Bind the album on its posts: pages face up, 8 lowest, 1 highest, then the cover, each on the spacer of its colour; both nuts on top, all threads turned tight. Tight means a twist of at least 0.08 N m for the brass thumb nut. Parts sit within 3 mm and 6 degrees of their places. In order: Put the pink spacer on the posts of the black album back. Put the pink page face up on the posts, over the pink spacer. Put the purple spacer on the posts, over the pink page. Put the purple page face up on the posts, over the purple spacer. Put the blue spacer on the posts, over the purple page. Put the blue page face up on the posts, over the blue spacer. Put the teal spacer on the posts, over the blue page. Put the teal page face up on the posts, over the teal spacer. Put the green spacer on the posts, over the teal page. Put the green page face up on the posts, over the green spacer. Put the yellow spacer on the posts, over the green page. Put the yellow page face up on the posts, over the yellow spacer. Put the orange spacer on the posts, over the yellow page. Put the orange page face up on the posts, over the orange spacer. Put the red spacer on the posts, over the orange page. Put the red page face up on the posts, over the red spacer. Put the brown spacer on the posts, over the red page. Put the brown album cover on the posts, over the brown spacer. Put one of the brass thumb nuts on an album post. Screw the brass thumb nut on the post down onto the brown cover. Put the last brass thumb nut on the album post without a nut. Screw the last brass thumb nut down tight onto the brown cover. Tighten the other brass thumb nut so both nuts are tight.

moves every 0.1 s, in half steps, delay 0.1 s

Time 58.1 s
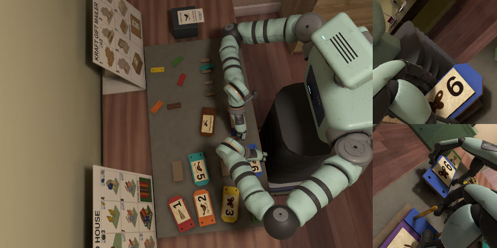C569 R542799354500600501513501401018t515518591i515559592m505537555e538771448 L553799323502600501401502483056t513494604i518426605m503426605e558727263

R501436502t499485509i499517509m500500505 L497460518500534500500
R499450504t499487512i499515512m500500504 L495460525500548500500
R495470516m500500503 L495466531498560501500
R488488529502498499500m500500502 L494476535498568501500
R477496549502496499500t500498501 L491484540500574500500
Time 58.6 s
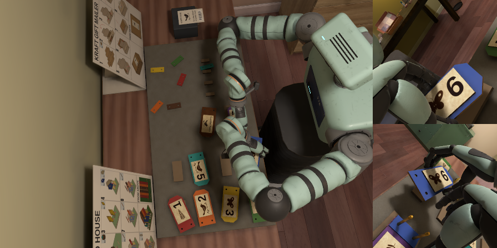C569 R541787356500600502513502401047t513499603i512582604m505537562e534761448 L551790329502600500404502526056t513494604i518426605m503426605e552719274

R469498568504496501500 L493492538500574500500
R461498585504496501500 L493496538500574500500
R454496596504494501500e535490573 L493496538500574500500
R450498603507494502500e538488570 L492496536500574500500
R449498606507494502500e538484564 L494496533501574502500
